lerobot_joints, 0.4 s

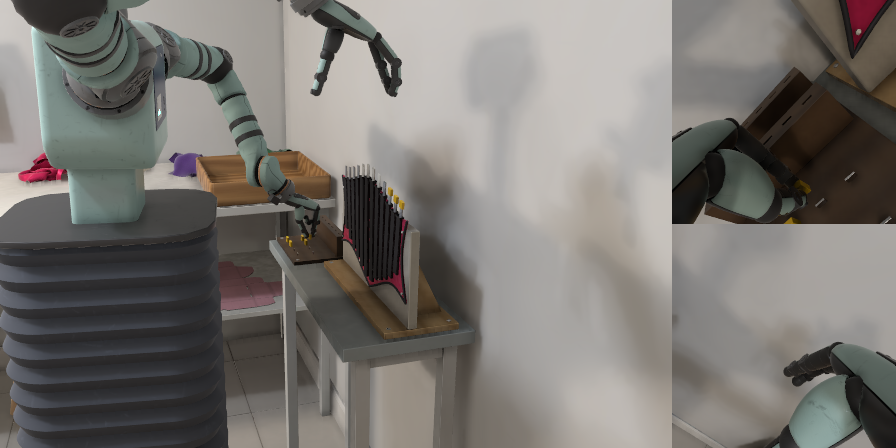R joints 134 113 -108 132 -114 85 -159, 359 -334 483, 0 0 -100, 100 0 0, 81, tips 13 -10 103, 18 89 104, 3 90 105. L joints 48 78 -105 104 -1 -46 139, 377 416 42, 9 2 -100, -98 -20 -9, 0, tips 13 -31 105, 14 -45 106, 6 -37 59. Torso joints 362. Base. Camera 201 -1249 581, 14 95 -29, 99 -15 0
{"right_j1.pos": 133.8, "right_j2.pos": 113.0, "right_j3.pos": -108.3, "right_j4.pos": 132.5, "right_j5.pos": -113.7, "right_j6.pos": 85.2, "right_j7.pos": -158.8, "right_grip.pos": 100, "right_thumb_x.pos": 12.6, "right_thumb_y.pos": -10.4, "right_thumb_z.pos": 103.3, "right_index_x.pos": 17.8, "right_index_y.pos": 89.0, "right_index_z.pos": 104.3, "right_middle_x.pos": 3.4, "right_middle_y.pos": 89.6, "right_middle_z.pos": 105.3, "left_j1.pos": 48.5, "left_j2.pos": 77.9, "left_j3.pos": -105.1, "left_j4.pos": 104.5, "left_j5.pos": -1.0, "left_j6.pos": -46.3, "left_j7.pos": 139.1, "left_grip.pos": 0, "left_thumb_x.pos": 12.5, "left_thumb_y.pos": -31.4, "left_thumb_z.pos": 104.7, "left_index_x.pos": 13.9, "left_index_y.pos": -45.3, "left_index_z.pos": 106.1, "left_middle_x.pos": 5.5, "left_middle_y.pos": -36.6, "left_middle_z.pos": 58.9, "t1.pos": 361.8, "forward.pos": 0.0, "left.pos": 0.0, "turn_left.pos": 0.0}

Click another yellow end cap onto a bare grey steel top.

{"right_j1.pos": 133.8, "right_j2.pos": 113.0, "right_j3.pos": -108.3, "right_j4.pos": 132.5, "right_j5.pos": -113.6, "right_j6.pos": 85.2, "right_j7.pos": -158.9, "right_grip.pos": 100, "right_thumb_x.pos": 12.6, "right_thumb_y.pos": -10.3, "right_thumb_z.pos": 103.3, "right_index_x.pos": 17.8, "right_index_y.pos": 89.0, "right_index_z.pos": 104.3, "right_middle_x.pos": 3.4, "right_middle_y.pos": 89.6, "right_middle_z.pos": 105.3, "left_j1.pos": 61.3, "left_j2.pos": 90.5, "left_j3.pos": -108.2, "left_j4.pos": 119.9, "left_j5.pos": 13.1, "left_j6.pos": -47.4, "left_j7.pos": 127.1, "left_grip.pos": 0, "left_thumb_x.pos": 13.8, "left_thumb_y.pos": -38.3, "left_thumb_z.pos": 102.3, "left_index_x.pos": 14.9, "left_index_y.pos": -37.1, "left_index_z.pos": 103.1, "left_middle_x.pos": 5.5, "left_middle_y.pos": -36.6, "left_middle_z.pos": 55.8, "t1.pos": 361.8, "forward.pos": 0.0, "left.pos": -0.1, "turn_left.pos": 0.0}
